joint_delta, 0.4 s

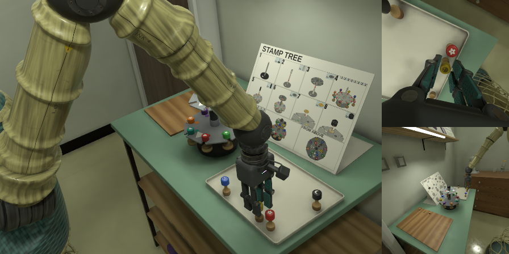R joints 163 28 -22 125 -34 -32 94, 517 -501 67, 0 0 -100, -100 9 0, 28. Torso joints 498. Base. Camera -14 -983 779, 51 67 -54, 73 -67 -15

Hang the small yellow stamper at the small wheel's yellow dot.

R505499500500502496499472 B500500500
